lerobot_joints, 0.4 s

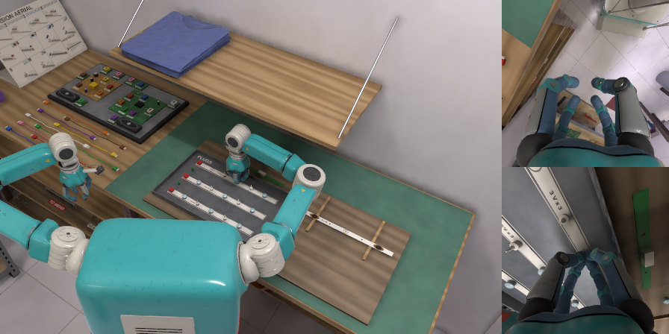R joints 84 49 -62 92 -91 97 -18, 510 -182 859, 1 1 -100, -20 -98 -1, 1, tips 0 -6 123, 8 0 124, 0 8 124, -9 0 124. L joints 82 95 -53 130 -66 96 -69, 334 337 947, 0 0 -100, -59 -81 0, 29, tips 0 21 123, 21 0 123, 0 -21 123, -21 0 123. Torso joints 304. Base. Camera -660 -226 2116, 70 0 -71, 2 -100 3
{"right_j1.pos": 83.9, "right_j2.pos": 48.7, "right_j3.pos": -61.6, "right_j4.pos": 92.1, "right_j5.pos": -90.8, "right_j6.pos": 97.2, "right_j7.pos": -18.1, "right_grip.pos": 1, "right_thumb_x.pos": 0.0, "right_thumb_y.pos": -6.2, "right_thumb_z.pos": 122.7, "right_index_x.pos": 8.0, "right_index_y.pos": 0.0, "right_index_z.pos": 123.8, "right_middle_x.pos": 0.0, "right_middle_y.pos": 8.5, "right_middle_z.pos": 123.5, "right_ring_x.pos": -8.6, "right_ring_y.pos": 0.0, "right_ring_z.pos": 123.6, "left_j1.pos": 82.2, "left_j2.pos": 95.4, "left_j3.pos": -53.1, "left_j4.pos": 130.1, "left_j5.pos": -66.0, "left_j6.pos": 95.8, "left_j7.pos": -68.5, "left_grip.pos": 23, "left_thumb_x.pos": 0.0, "left_thumb_y.pos": 21.2, "left_thumb_z.pos": 122.9, "left_index_x.pos": 21.4, "left_index_y.pos": 0.0, "left_index_z.pos": 123.4, "left_middle_x.pos": 0.0, "left_middle_y.pos": -21.0, "left_middle_z.pos": 123.0, "left_ring_x.pos": -20.9, "left_ring_y.pos": 0.0, "left_ring_z.pos": 123.2, "t1.pos": 303.8, "forward.pos": 0.0, "left.pos": 0.0, "turn_left.pos": 0.0}

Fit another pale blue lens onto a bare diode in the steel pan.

{"right_j1.pos": 84.6, "right_j2.pos": 51.1, "right_j3.pos": -60.7, "right_j4.pos": 92.7, "right_j5.pos": -88.9, "right_j6.pos": 98.8, "right_j7.pos": -19.4, "right_grip.pos": 0, "right_thumb_x.pos": 0.0, "right_thumb_y.pos": -10.7, "right_thumb_z.pos": 122.3, "right_index_x.pos": 8.2, "right_index_y.pos": 0.0, "right_index_z.pos": 121.7, "right_middle_x.pos": 0.0, "right_middle_y.pos": 9.1, "right_middle_z.pos": 121.2, "right_ring_x.pos": -8.5, "right_ring_y.pos": 0.0, "right_ring_z.pos": 121.4, "left_j1.pos": 82.3, "left_j2.pos": 95.4, "left_j3.pos": -53.0, "left_j4.pos": 130.1, "left_j5.pos": -65.9, "left_j6.pos": 95.9, "left_j7.pos": -68.5, "left_grip.pos": 23, "left_thumb_x.pos": 0.0, "left_thumb_y.pos": 21.3, "left_thumb_z.pos": 122.9, "left_index_x.pos": 21.6, "left_index_y.pos": 0.0, "left_index_z.pos": 123.6, "left_middle_x.pos": 0.0, "left_middle_y.pos": -21.7, "left_middle_z.pos": 123.0, "left_ring_x.pos": -21.0, "left_ring_y.pos": 0.0, "left_ring_z.pos": 123.2, "t1.pos": 303.5, "forward.pos": 0.0, "left.pos": 0.0, "turn_left.pos": 0.0}
